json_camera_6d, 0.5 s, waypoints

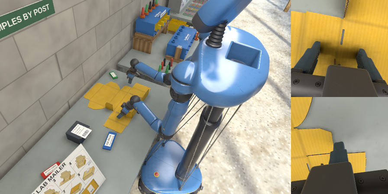R -140 -135 1777, -23 64 74, 34 -65 67, 0. L -187 126 1543, -51 46 73, 41 -61 67, 79. Base. Camera 1207, 9 -71 -70
{"right": {"position": [-0.140, -0.135, 1.777], "rotation": [-0.910, -0.408, 0.070, 0.345, -0.654, 0.673], "gripper": 0.000}, "left": {"position": [-0.187, 0.126, 1.543], "rotation": [-0.753, -0.645, -0.129, 0.410, -0.614, 0.675], "gripper": 0.079}, "base": [0.000, 0.000, 0.000]}

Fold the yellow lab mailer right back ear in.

{"right": {"position": [-0.145, -0.125, 1.789], "rotation": [-0.927, -0.351, 0.132, 0.342, -0.648, 0.680], "gripper": 0.000}, "left": {"position": [-0.189, 0.137, 1.552], "rotation": [-0.750, -0.648, -0.133, 0.408, -0.611, 0.679], "gripper": 0.080}, "base": [0.000, 0.000, 0.001]}
